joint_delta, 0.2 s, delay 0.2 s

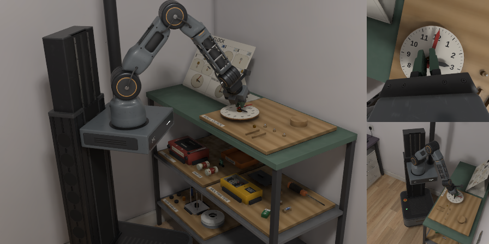R joints -29 32 114 75 27 65, 449 307 79, 14 58 -80, 97 -23 0, 10. Torso joints 518. Base. Camera 793 -1488 765, -30 87 -39, 95 31 -4

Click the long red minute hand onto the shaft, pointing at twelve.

R500512497516498482490 B500500500
